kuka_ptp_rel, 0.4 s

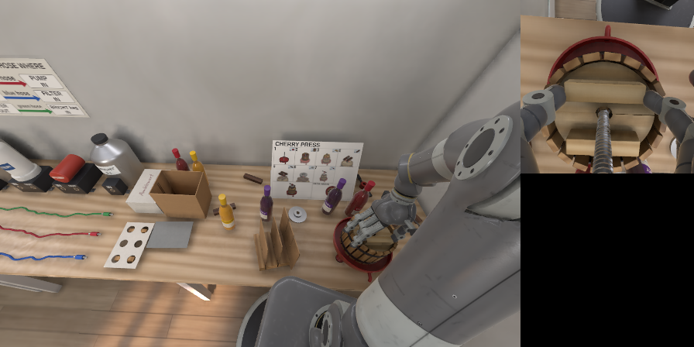R joints -2 12 -18 126 -22 65 -138, 390 -122 202, -24 -7 -97, -30 95 1, 83, tips 0 -57 176, 30 95 176, 0 50 178, -30 97 176. Torso joints 755. Base. Camera 13 182 841, 61 21 -76, 32 -95 0

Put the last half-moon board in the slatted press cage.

PTP_REL {A1 -0.04, A2 -0.28, A3 0.02, A4 -0.10, A5 -0.22, A6 0.45, A7 -0.06}
GRIP(71.4)
SET_thumb({thumb_x 0.0, thumb_y -25.0, thumb_z 2.8})
SET_middle({middle_x 0.0, middle_y 36.3, middle_z 7.9})
